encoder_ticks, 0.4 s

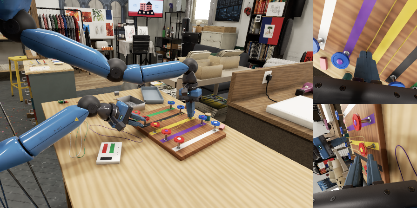R joints -52 20 93 -9 -52 -83, 508 286 91, 63 61 -47, -31 -35 -88, 14. L joints 24 58 41 6 -93 44, 701 469 69, 14 -6 -99, -92 37 -15, 1. Torso joints 591. Base. Camera 709 -422 476, -18 91 -38, 98 21 4
1458,2271,3111,1947,1462,1104,14,2324,2711,2514,2120,987,2551,1,591,0,0,2048

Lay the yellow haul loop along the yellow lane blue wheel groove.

1458,2270,3112,1947,1462,1104,14,2323,2700,2535,2112,975,2560,15,591,0,0,2048
